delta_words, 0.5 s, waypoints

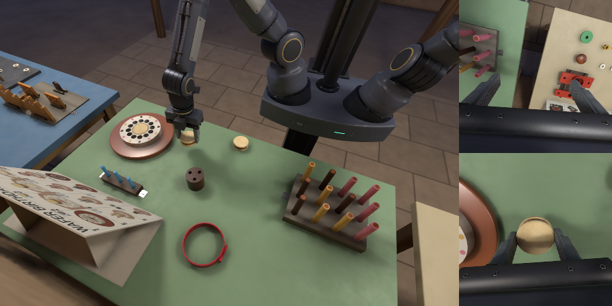R -130 590 541, 0 100 0, 96 0 -29, 57. L 582 354 231, 0 100 0, 96 0 -28, 110. Base. Camera 659, 2 78 62, 100 -3 0

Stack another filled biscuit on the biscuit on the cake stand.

R left 119 up 21 away 38 tipaway 0 close 2 L tipaway 0 B500500500
